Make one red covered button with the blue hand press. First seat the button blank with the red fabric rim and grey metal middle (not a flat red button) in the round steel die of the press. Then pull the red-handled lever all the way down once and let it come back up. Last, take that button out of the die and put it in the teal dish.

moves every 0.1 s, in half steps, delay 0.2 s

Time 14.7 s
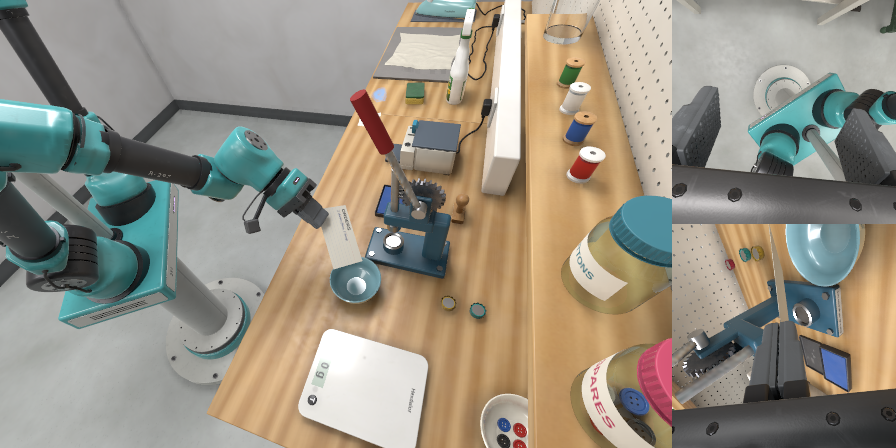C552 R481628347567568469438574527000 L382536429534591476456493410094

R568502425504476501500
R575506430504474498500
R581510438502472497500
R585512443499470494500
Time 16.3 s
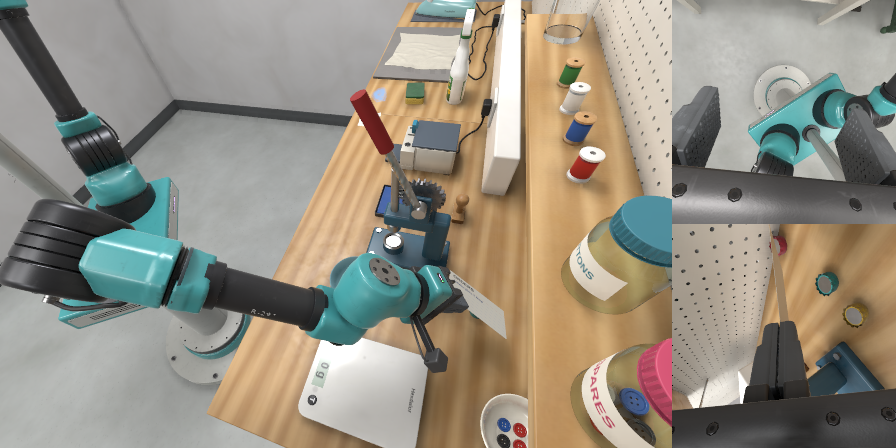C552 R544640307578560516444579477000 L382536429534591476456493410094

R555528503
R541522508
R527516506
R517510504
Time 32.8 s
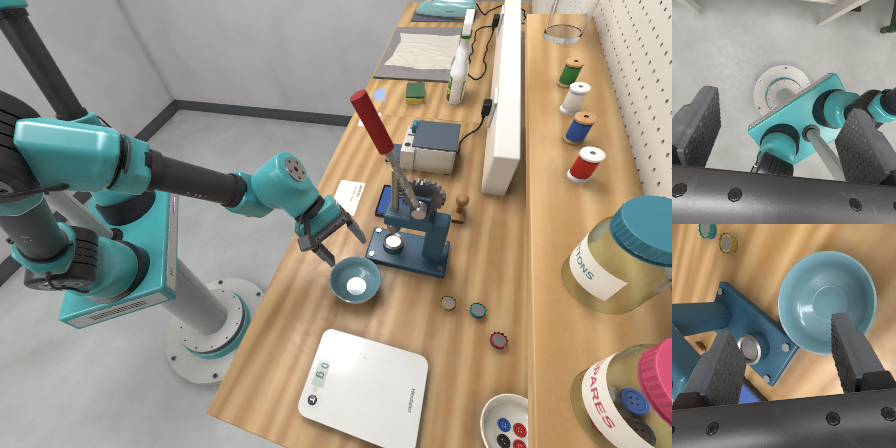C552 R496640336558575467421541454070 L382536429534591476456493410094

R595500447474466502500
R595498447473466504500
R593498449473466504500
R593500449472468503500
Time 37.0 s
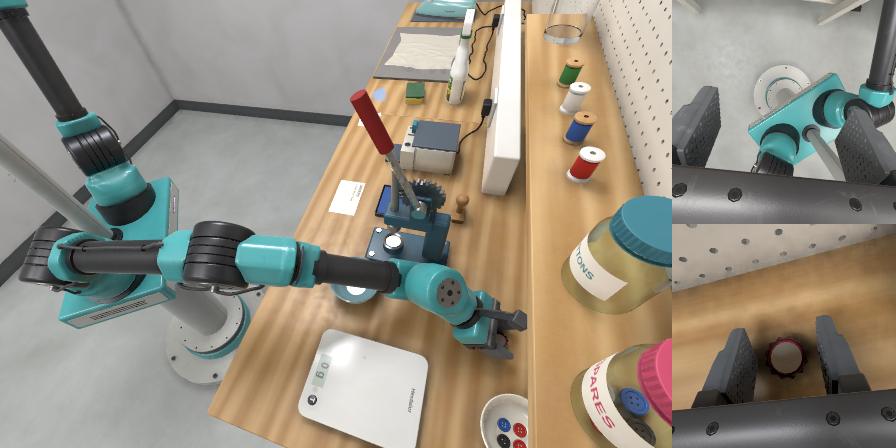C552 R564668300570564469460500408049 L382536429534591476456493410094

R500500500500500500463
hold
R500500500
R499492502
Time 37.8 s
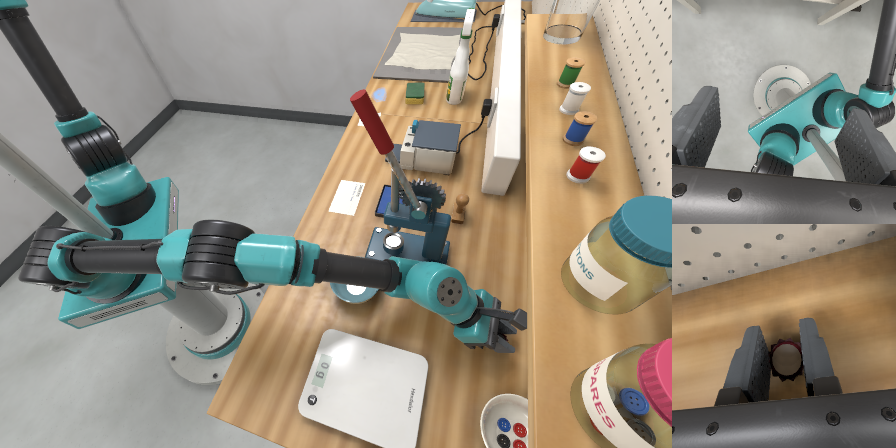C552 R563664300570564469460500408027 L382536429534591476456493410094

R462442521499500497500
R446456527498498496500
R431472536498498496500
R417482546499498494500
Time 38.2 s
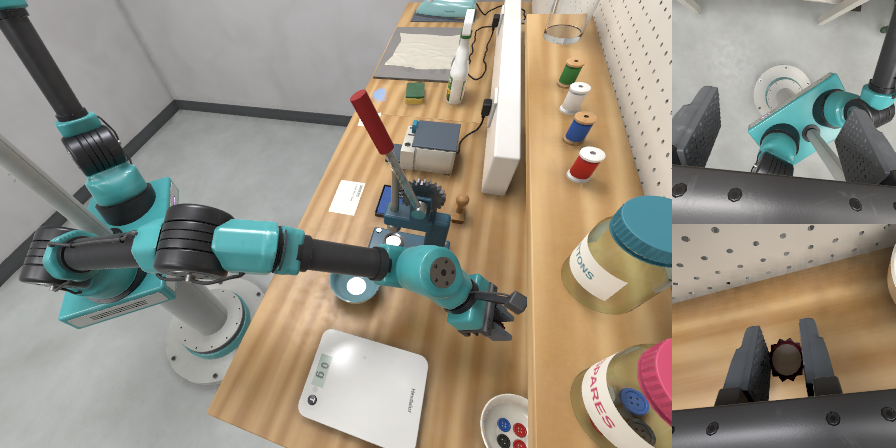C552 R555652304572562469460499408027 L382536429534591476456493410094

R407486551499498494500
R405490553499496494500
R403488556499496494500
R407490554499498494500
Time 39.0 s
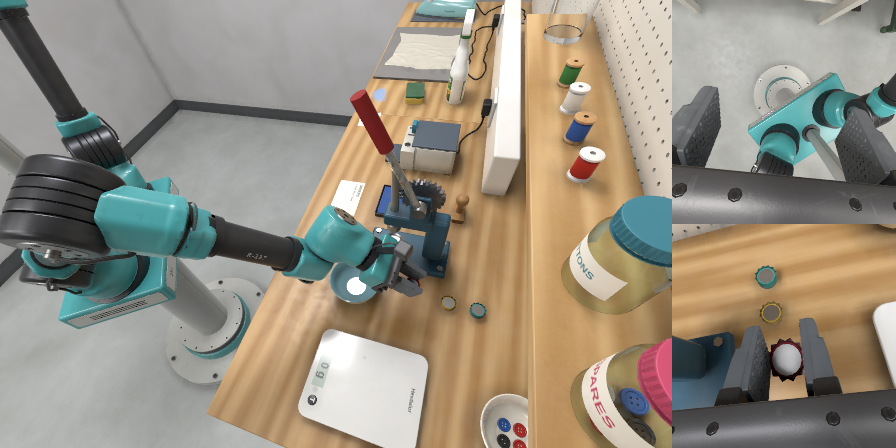C552 R518646325578554469463500407027 L382536429534591476456493410094

R423494562496498495500
R441498576497498493500
R461502585497498493500
R478510596497498493500
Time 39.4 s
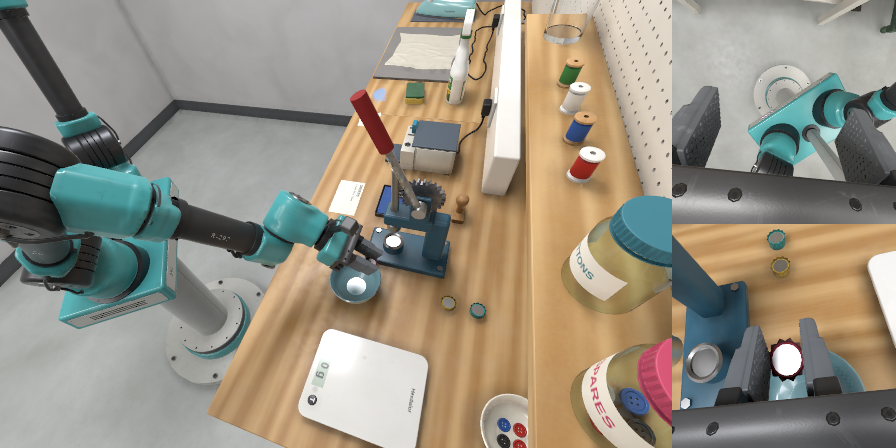C552 R499644340582549470465501406027 L382536429534591476456493410094

R491514597497498493500
R504516584496498495500
R514518562498498496500
R524522533
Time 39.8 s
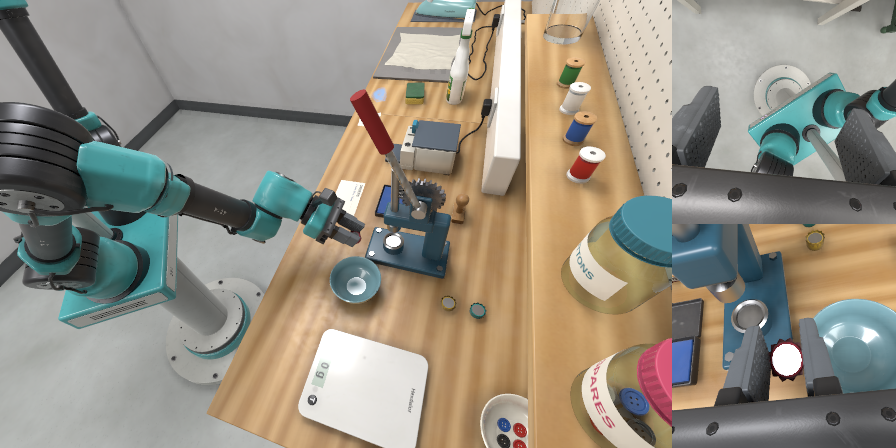C552 R496646360584545470467500406027 L382536429534591476456493410094

R529522510
R526518498
R518512495
R509506497
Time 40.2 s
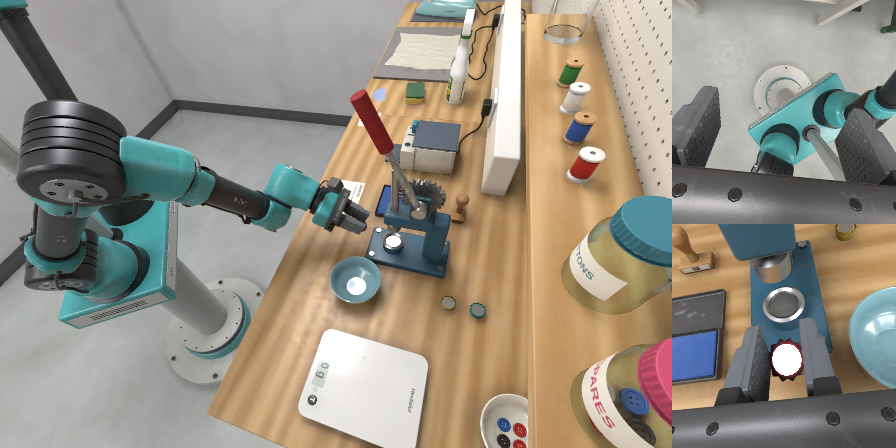C552 R501651365585544470467500406027 L382536429534591476456493410094

hold
R500500500
hold
hold
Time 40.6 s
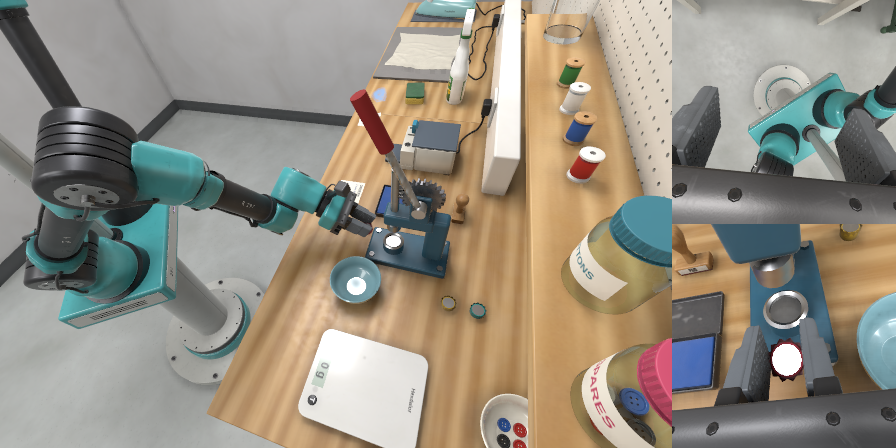C552 R503652364585544471467500406027 L382536429534591476456493410094

R506500499
R512502496
R522504493
R528506490
R534506489
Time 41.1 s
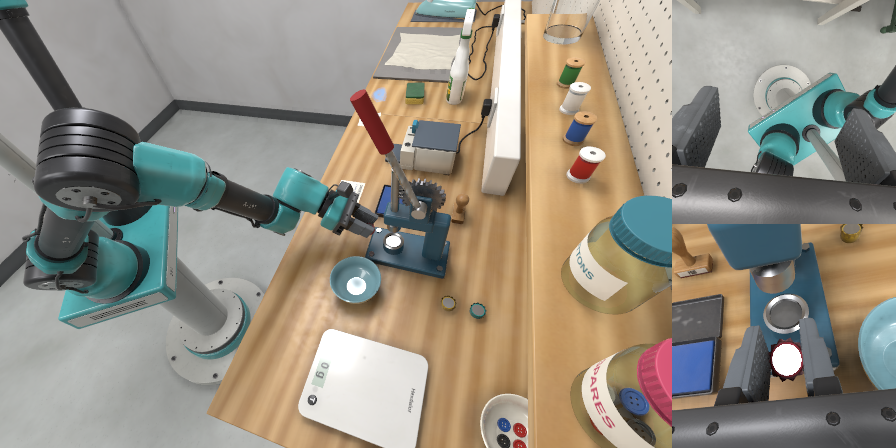C552 R505652363585544471467500406027 L382536429534591476456493410094

R535506487
R528506490
R519504493
R515504495
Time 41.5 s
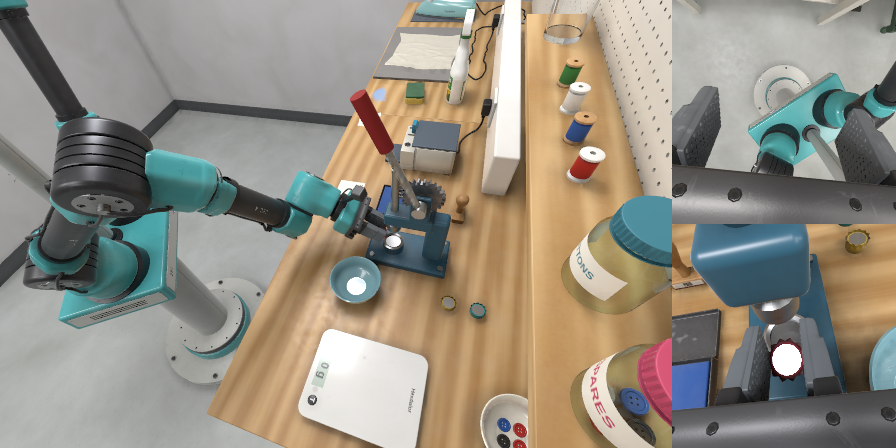C552 R512653361585544470467500406027 L382536429534591476456493410094

R516508494
R515508495
R512508496
R509508497
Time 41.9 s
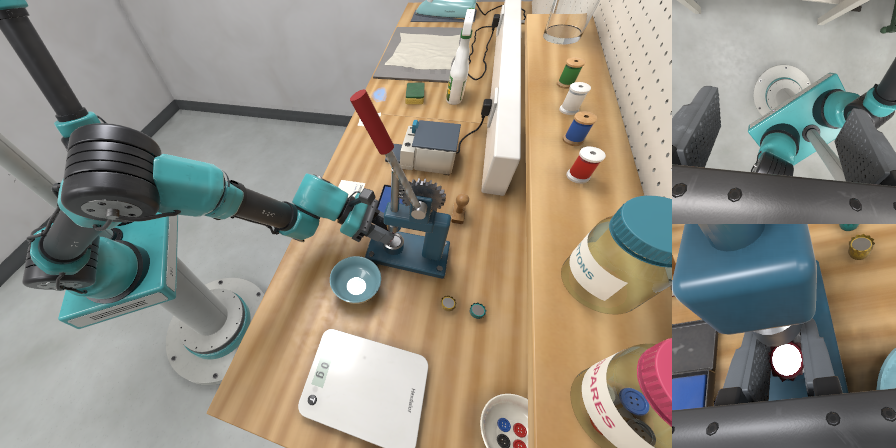C552 R516655360585544471467500406027 L382536429534591476456493410094

R509508497
R506508499
R500508500
R499506502
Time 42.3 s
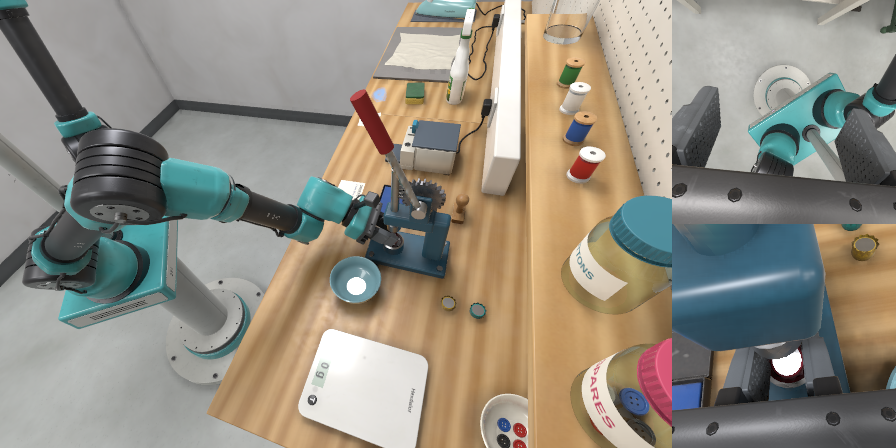C552 R518657359585544470467500406027 L382536429534591476456493410094

R500504500
R500504500500500500500
hold
R500500500
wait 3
R500500500500500500519
hold
hold
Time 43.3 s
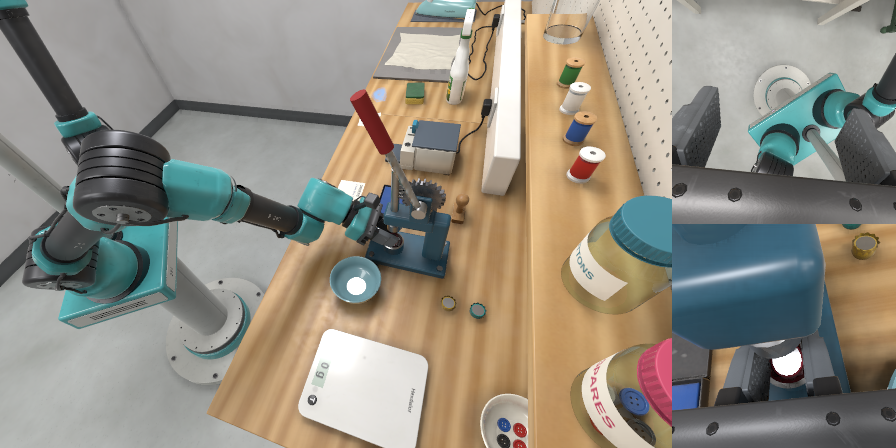C552 R518657359585544470467500406027 L382536429534591476456493410094

hold
hold
R499500502
R496498502
R488492504
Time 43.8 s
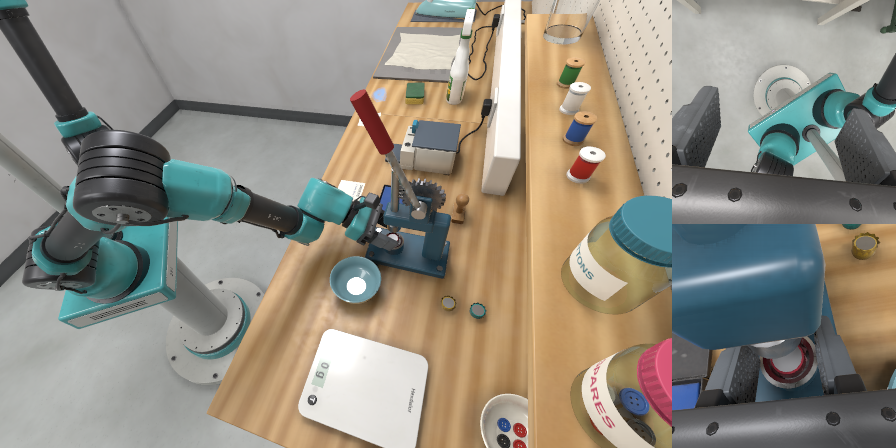C552 R517657359585544470467500406046 L382536429534591476456493410094

R478486507
R469482511
R462482514
R460484514
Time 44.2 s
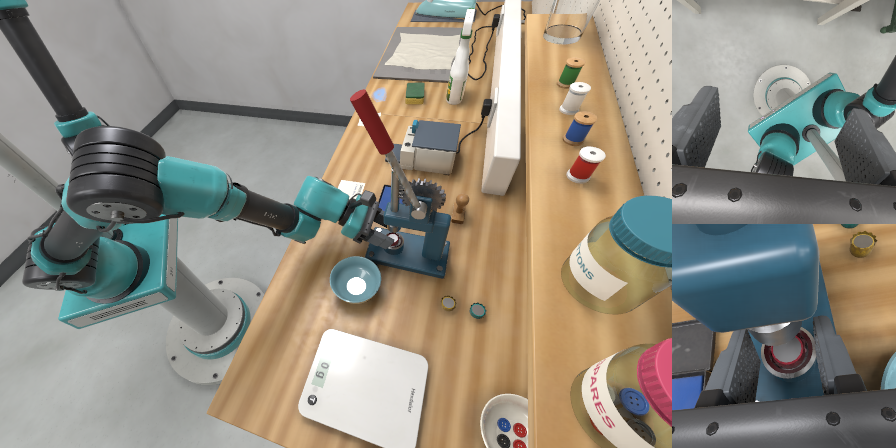C552 R513654361585544470467500406046 L382536429534591476456493410094

R460484514
R466490511
R477492506
R488496504
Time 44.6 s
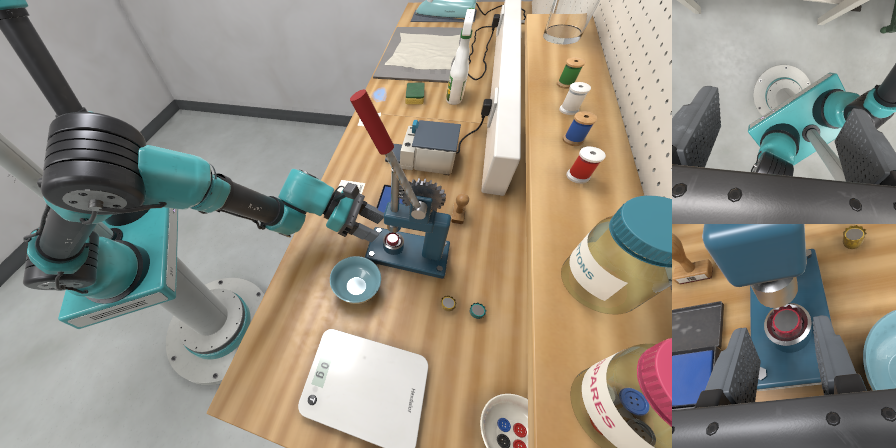C552 R505651364585544471467500406046 L382536429534591476456493410094

hold
hold
R496492502
R487480506
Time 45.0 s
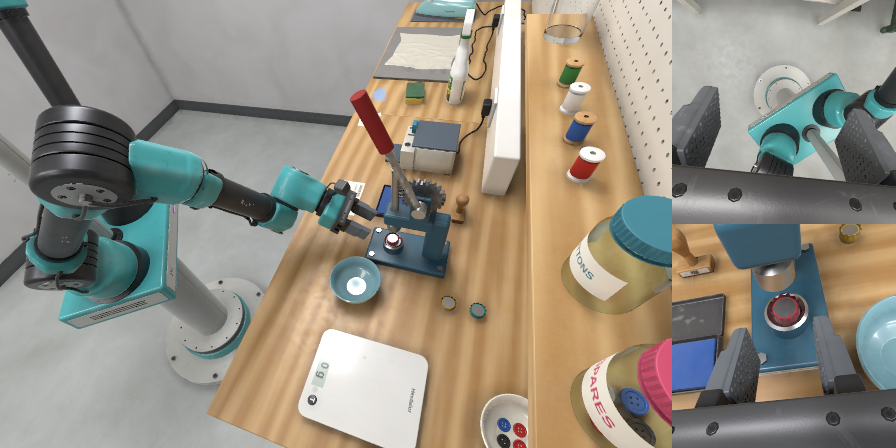C552 R503651364585544470467500406046 L382536429534591476456493410094

R472460510
R462442511
R461426508501500503500
R463416505503500507460
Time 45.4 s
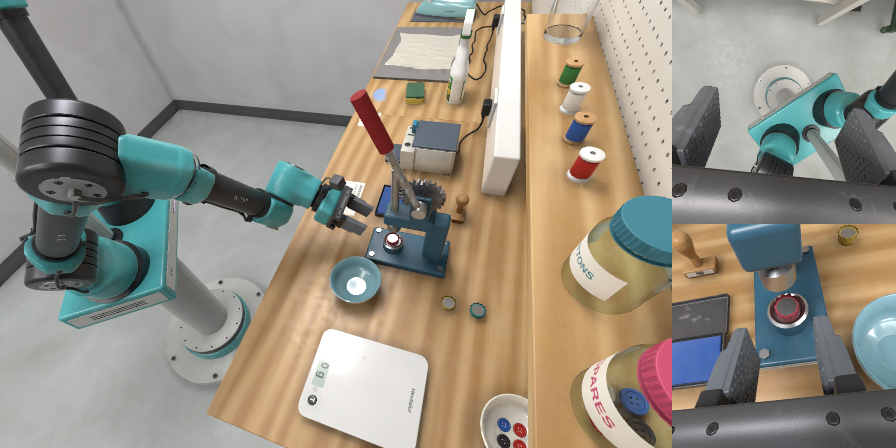C552 R499644366585544470467500406046 L382536429534591476456493410094

R471404497503500509460
R479400491504500512460
R484396487505500515463
R486398488505500515500
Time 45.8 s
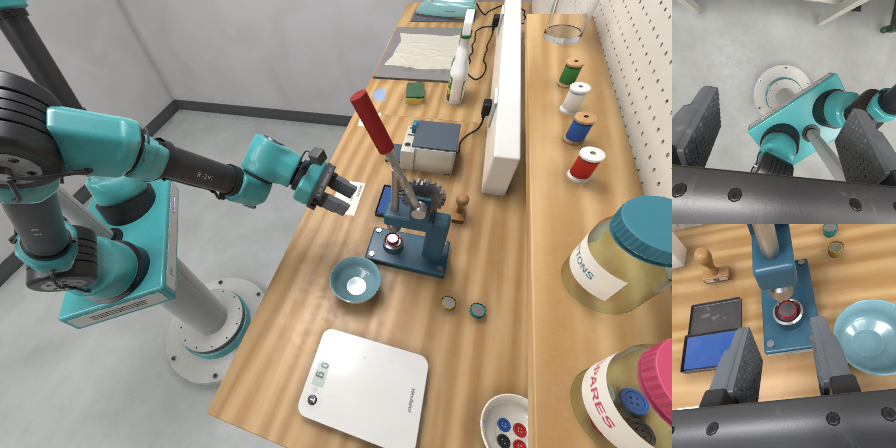C552 R492626366583549471467500406032 L382536429534591476456493410094

R491400489505500515500
R493398488506500516500
R498398489507502519500
R501398491506502520500
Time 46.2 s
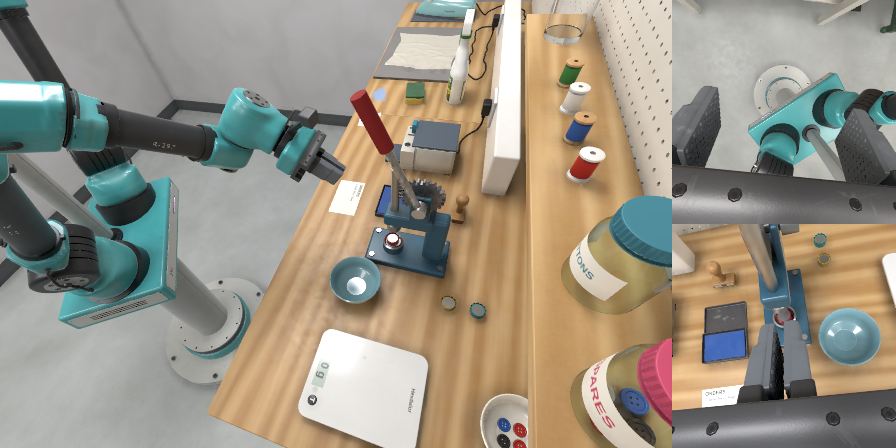C552 R489603363576559473467500405000 L382536429534591476456493410094

R503400492506500520500
R503398492507500522500
R507402493507500522500
R515410491507500519500
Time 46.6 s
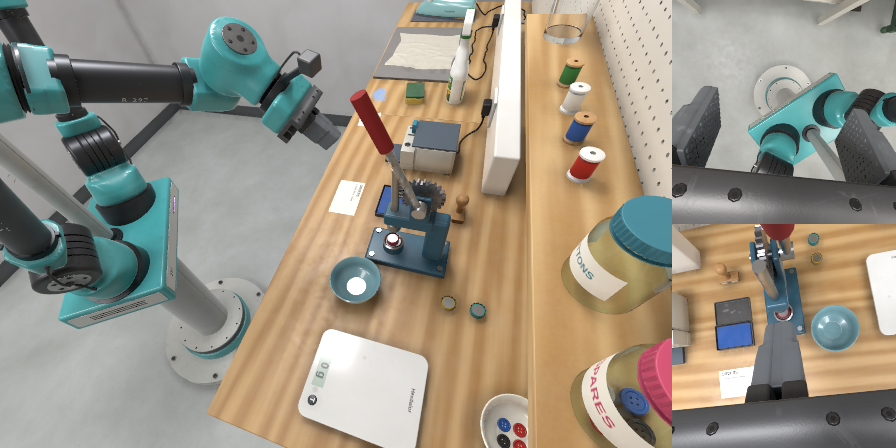C552 R489578361565572477467500406000 L382536429534591476456493410094

R529420488505500515500
R543428483502500511500
R556442480503500507500
R566456476502500504500
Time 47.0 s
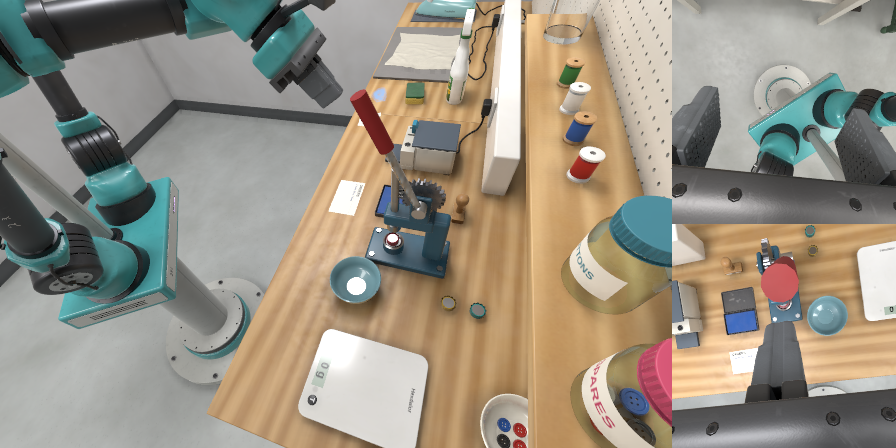C552 R493562358557580480467500406000 L382536429534591476456493410094

R564480480
R554504480
R539524485
R524538492
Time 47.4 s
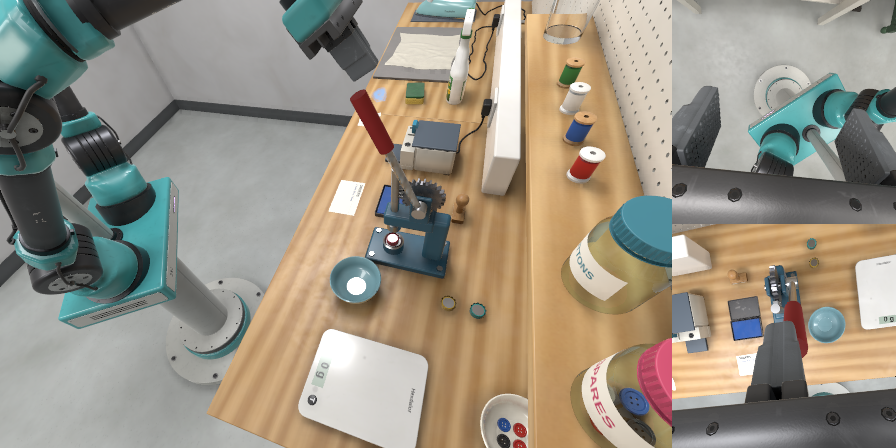C552 R507555353554582481467500406000 L382536429534591476456493410094

R501542498
R481542507
R457542515
R441544521
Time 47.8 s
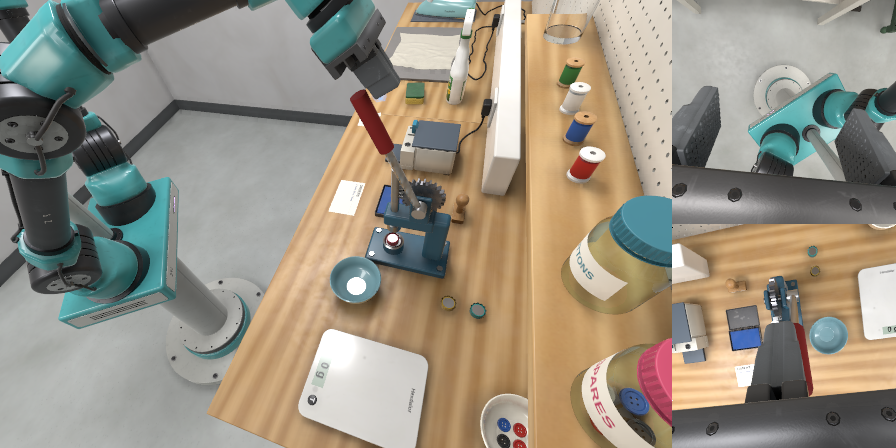C552 R509563353554582481467500406000 L382536429534591476456493410094

R431550522
R430560523
R430568523
R434576521
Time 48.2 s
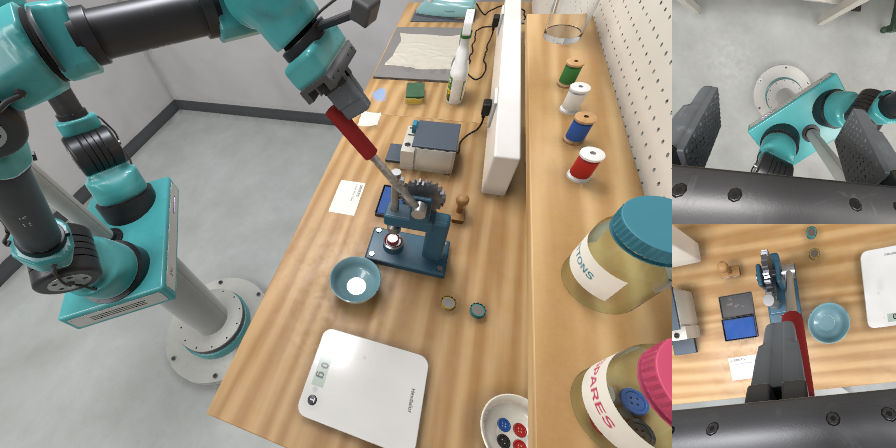C552 R497573357555581481467500406000 L382536429534591476456493410094

R443582518
R451584516
R460588514
R469584511
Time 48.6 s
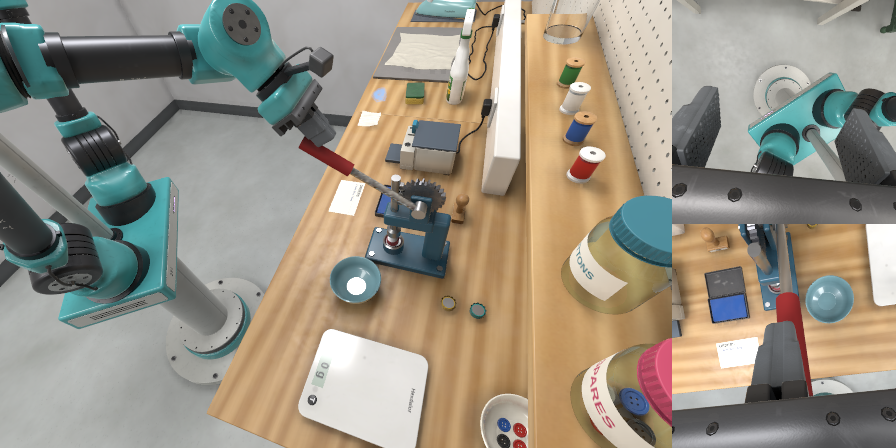C552 R483589362555581481467500406000 L382536429534591476456493410094

R477576506
R483564503
R491550503
R494534501
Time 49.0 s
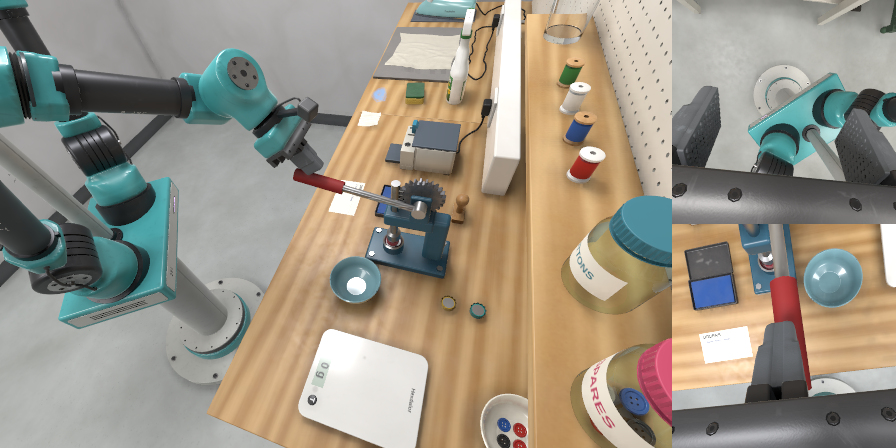C552 R477608364555581481467500405000 L382536429534591476456493410094

R499522502
R500518500
R503514499
R503512499
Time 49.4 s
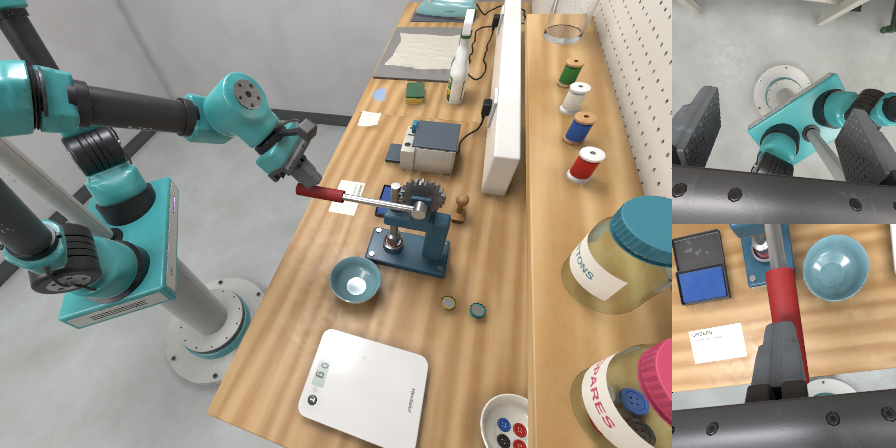C552 R476613364555581481467500405000 L382536429534591476456493410094

R503512499
R503516499
R503520499
R503524499
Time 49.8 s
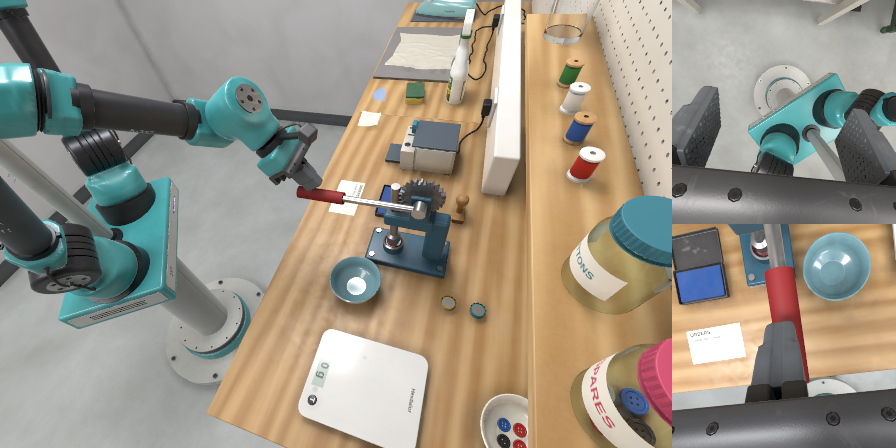C552 R476614364555581481467500405000 L382536429534591476456493410094

R503528499
R503532499
R503534499
hold
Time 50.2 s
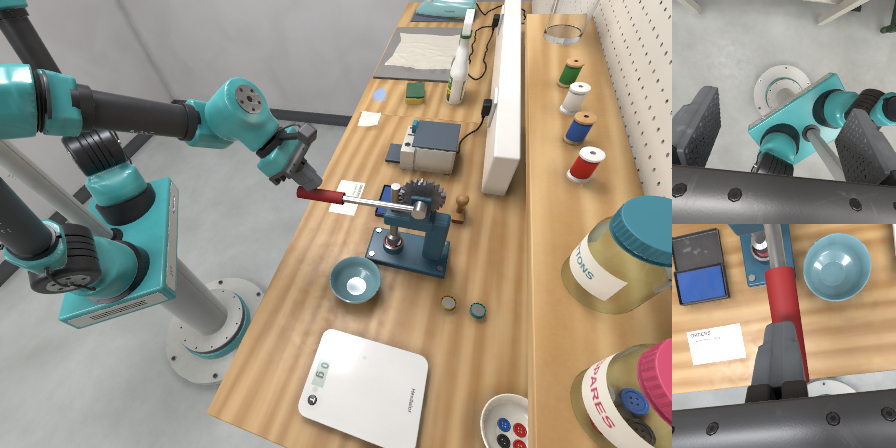C552 R476615364556581481467500405000 L381536429534591476456493410094

hold
R503528499
R503520499
R503504499
R506484499
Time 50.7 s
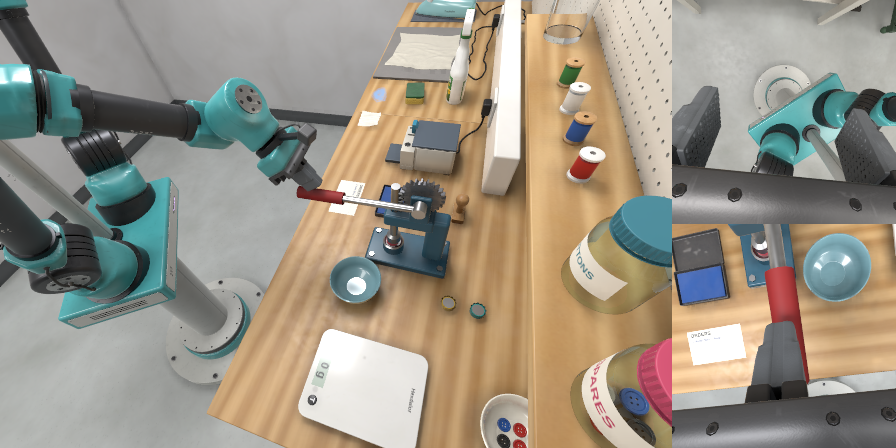C552 R476614364556581481468500405000 L381536429534591476456493410094

R509454497
R515430495
R523416494
R533408490
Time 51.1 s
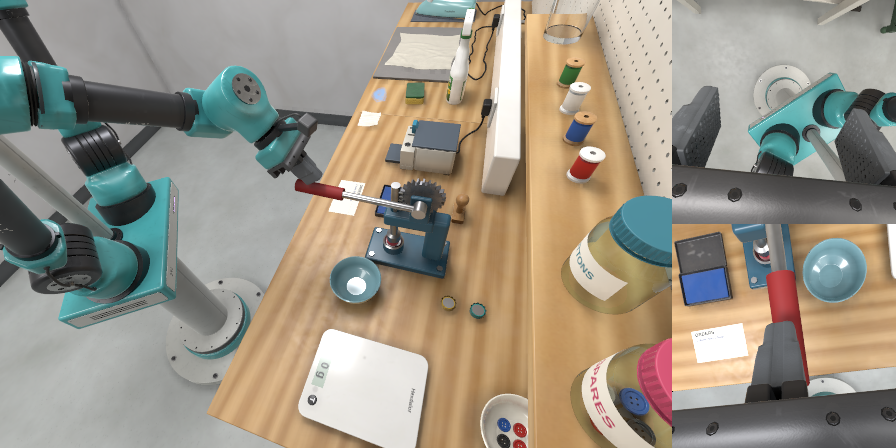C552 R478604363554582481467500405000 L382536429534591476456493410094

R539406488
R549408484
R557416482
R563422481
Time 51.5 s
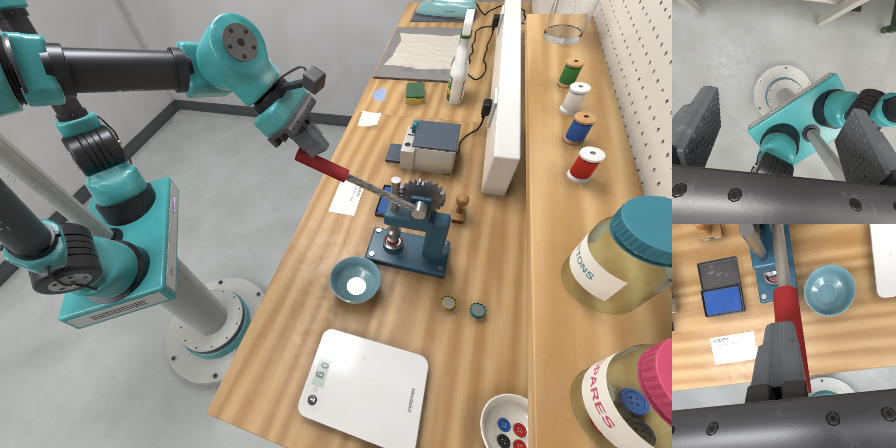C552 R487584360554582481467500406000 L382536429534591476456493410094

R565430478
R570436477
R568446477
R564456480
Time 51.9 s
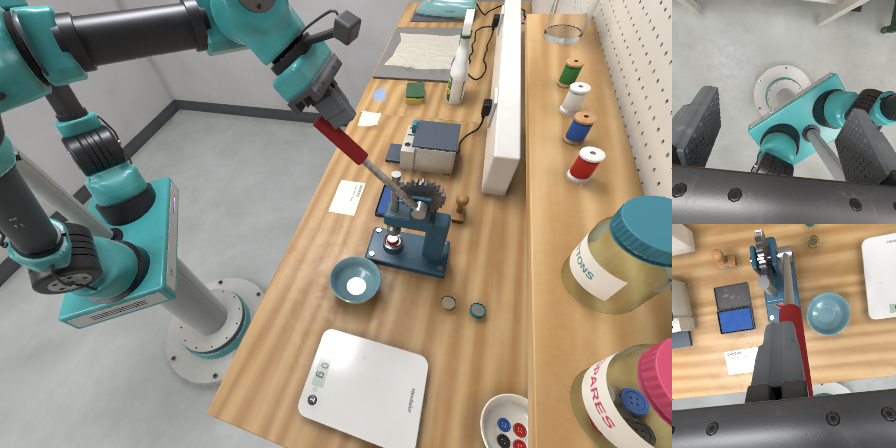C552 R501570356554582481467500406000 L382536429534591476456493410094

R550462482
R539464488
R520458494
R506456499
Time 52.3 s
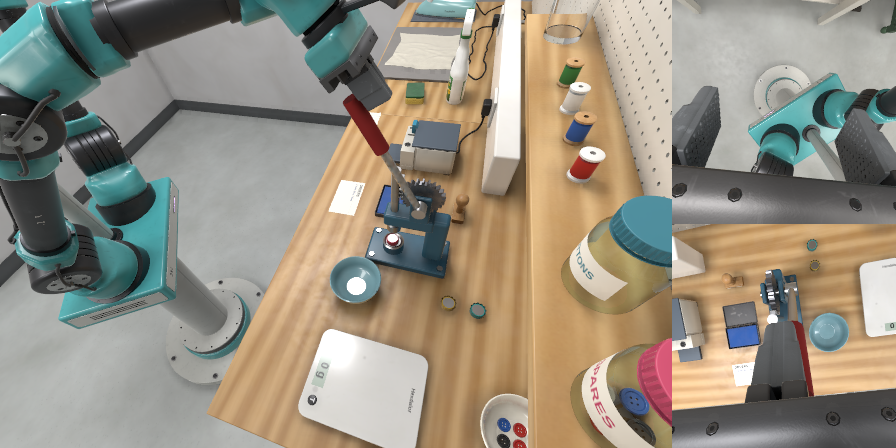C552 R509563353554582481467500406000 L382536429534591476456493410094

R482458505
R465470513
R449488516
R441512521498500499500
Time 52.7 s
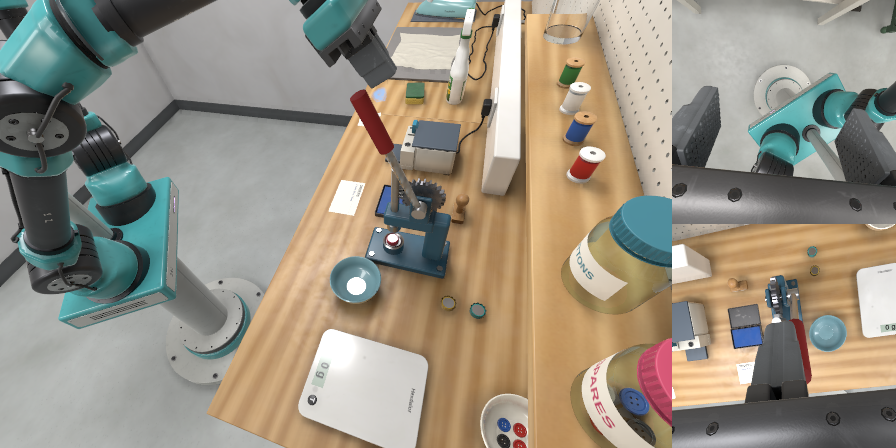C552 R505555354554582481467500406000 L382536429534591476456493410094

R438534521498500496500
R441552521497500493540
R452568519497500491540
R467582514496500488540
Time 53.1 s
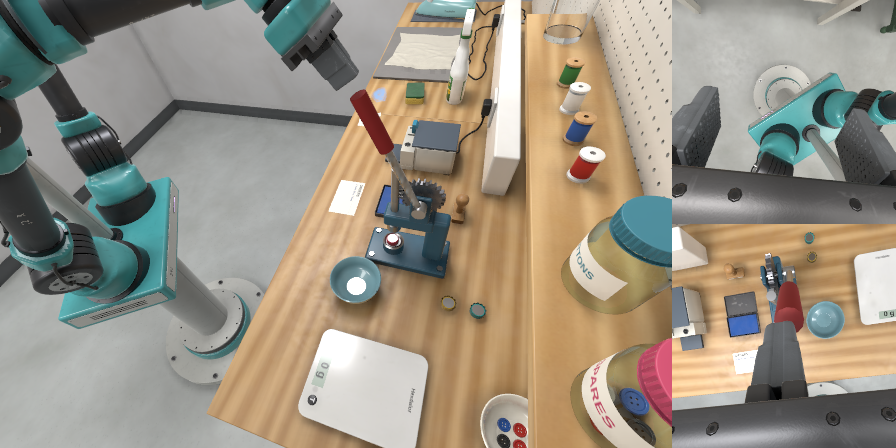C552 R492563359558579479467499406007 L382536429534591476456493410094

R482594510495500482533
R491598506494500480500
R495602508493500481500
R497606508493500481500
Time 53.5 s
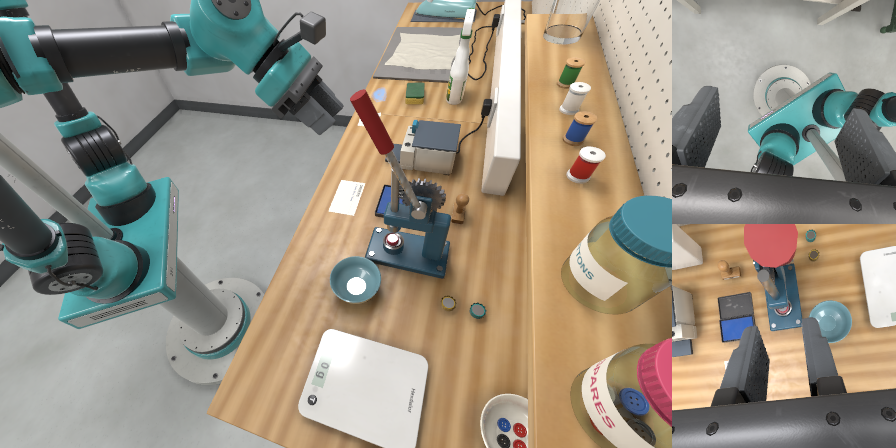C552 R489583361568569476467500406043 L382536429534591476456493410094

R499606509494500480500
R502606511494500480500
R506600513495500482500
R511600512495498485500
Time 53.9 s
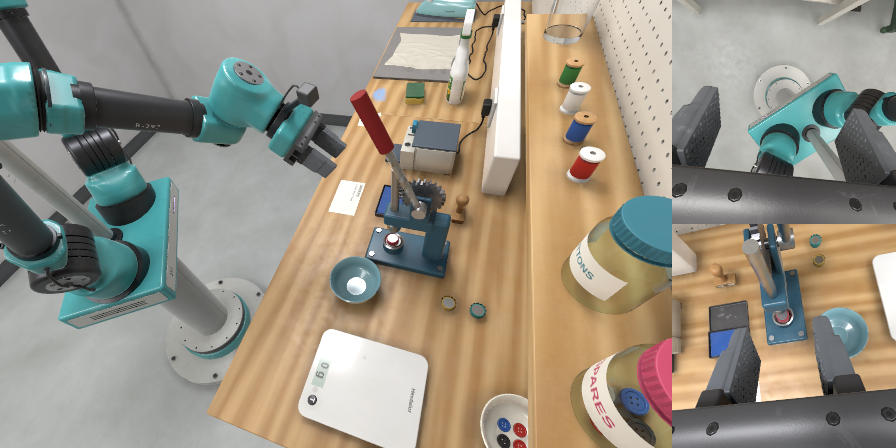C552 R489604363576558473467500406045 L382536429534591476456493410094

R514600512494498487500
R516602513494500487500
R519596510496500488500
R523588505498500489500
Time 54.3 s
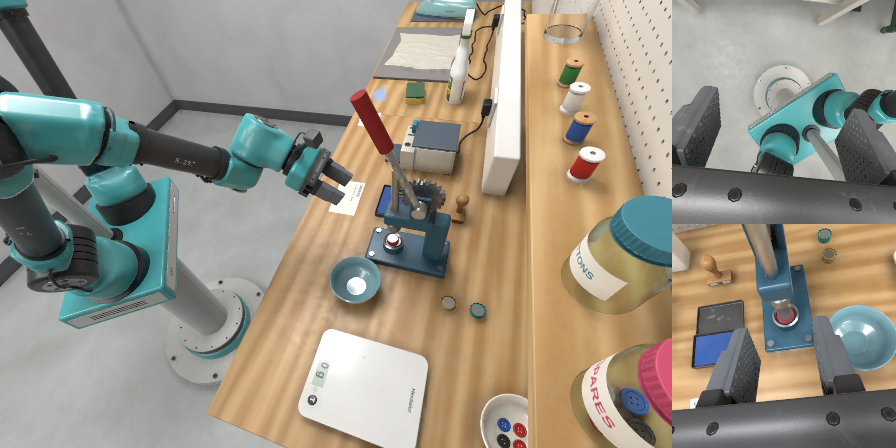C552 R491626366582549471467499406045 L382536429534591476456493410094

R530580498
R536570493499500497500
R534558489
R531548489
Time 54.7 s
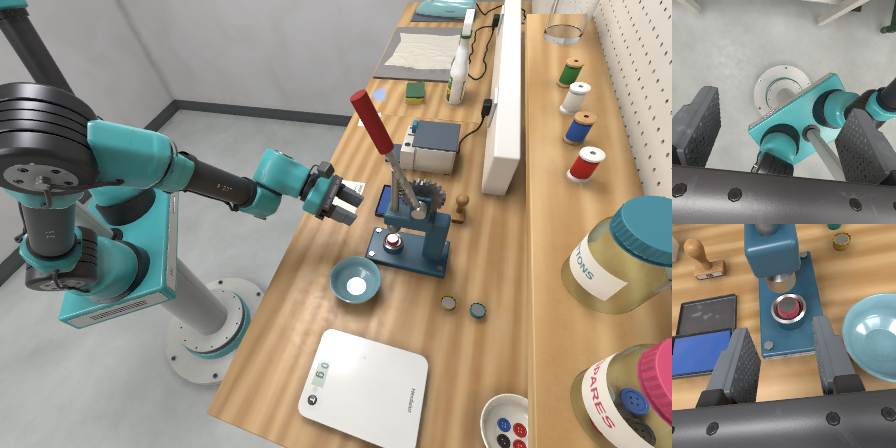C552 R498644366585544470467500406045 L382536429534591476456493410094

R522530493
R513520494
R506508499
hold
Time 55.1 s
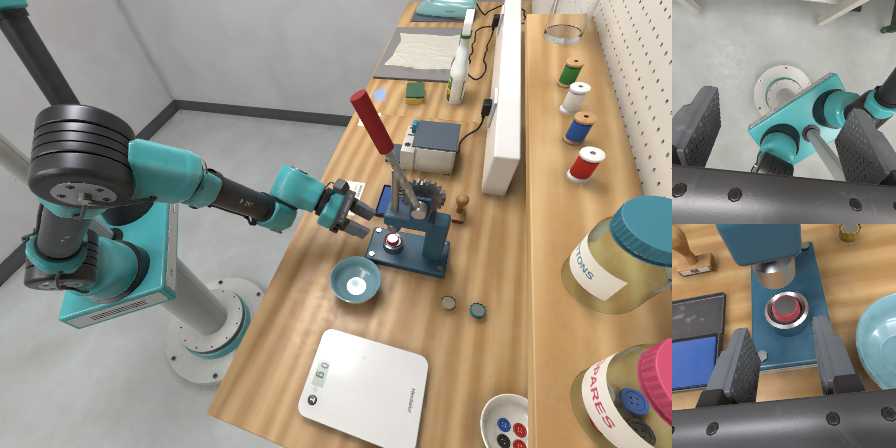C552 R503652364585544470467500406045 L382536429534591476456493410094

R500498500
hold
R501500498
R508504498
R518506495
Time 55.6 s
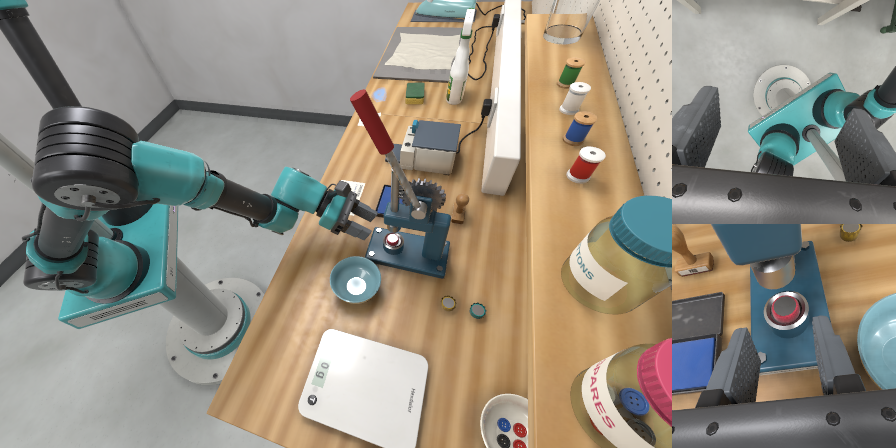C552 R503652364585544470467500406045 L382536429534591476456493410094

R528510490
R538512486
R542514484
R540514486
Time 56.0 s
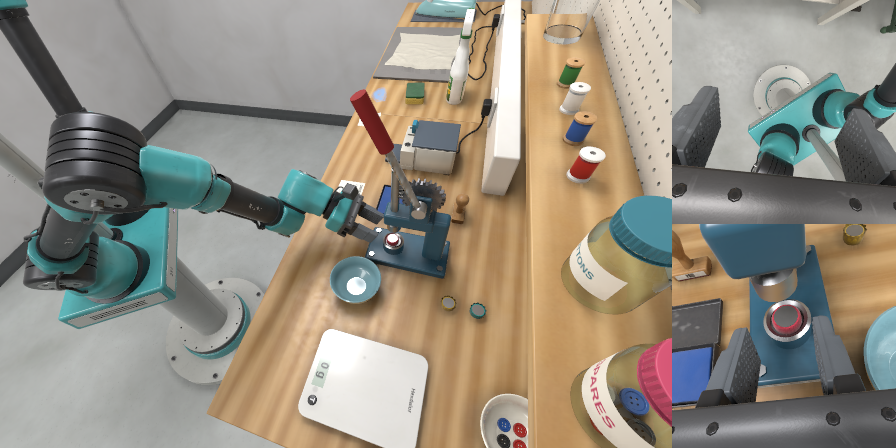C552 R509654362585544470467500406045 L382536429534591476456493410094

R531512489
R522512493
R513508494
R508506498
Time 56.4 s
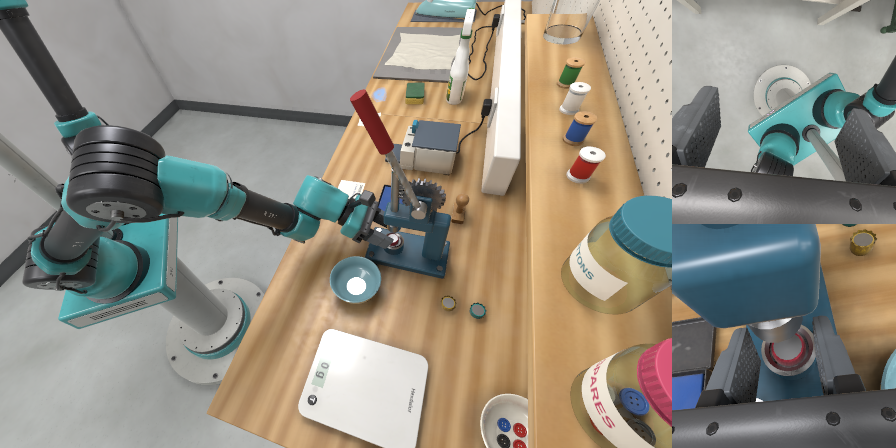C552 R516656360585544470467500406045 L382536429534591476456493410094

R503504499
hold
R500500500
hold
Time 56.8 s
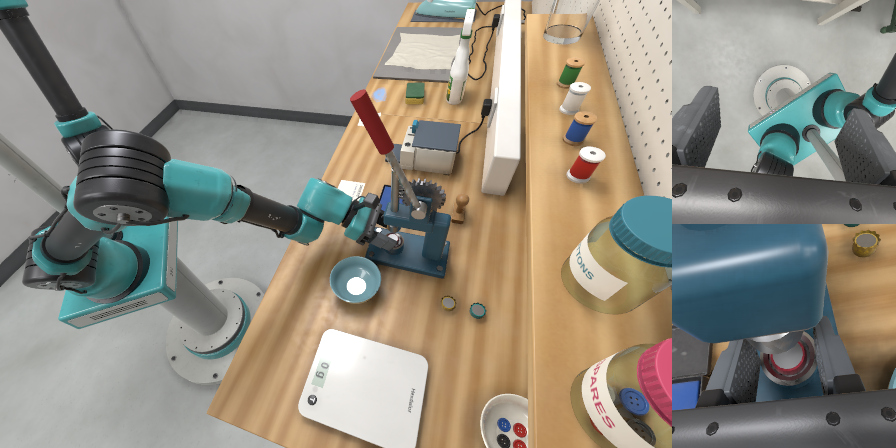C552 R517657359585544470467500406045 L382536429534591476456493410094

R500500500500500500460
R500500500500500500460
R500500500500500500461
hold
hold
